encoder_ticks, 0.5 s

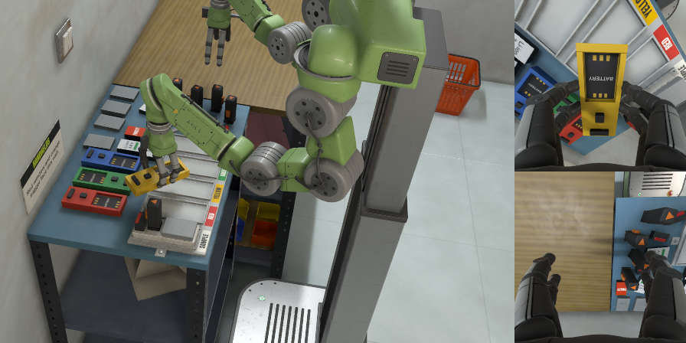R joints 40 -18 96 33 121 147 -9, 401 -466 166, 0 0 -100, 0 100 0, 126, tips 18 -74 147, 18 74 147, -18 74 147, -18 -74 147. L joints -21 -20 72 60 58 -145 33, 454 54 95, 1 0 -100, -69 73 -1, 54, tips 18 35 146, 18 -35 146, -18 -35 146, -18 35 146. Torso joints 759. Base. Camera 127 1242 1226, 5 -74 -67, -99 -14 9
2503,1844,3145,2429,3424,3716,1946,126,18,-74,147,18,74,147,-18,74,147,-18,-74,147,1806,1825,2869,2730,2705,393,2420,54,18,35,146,18,-35,146,-18,-35,146,-18,35,146,759,0,0,2048

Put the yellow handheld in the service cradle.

2502,1844,3144,2428,3428,3710,1950,126,18,-74,147,18,74,147,-18,74,147,-18,-74,147,1696,1803,2734,2885,2721,374,2063,39,18,13,141,18,-3,137,-18,-3,137,-18,2,137,761,0,0,2048
